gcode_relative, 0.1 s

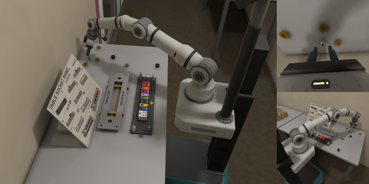R 803 -289 60, 27 4 -96, -16 99 0, 37. Base. Camera 179 1176 1145, 14 -72 -68, -98 -20 1

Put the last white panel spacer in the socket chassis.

G4 P0
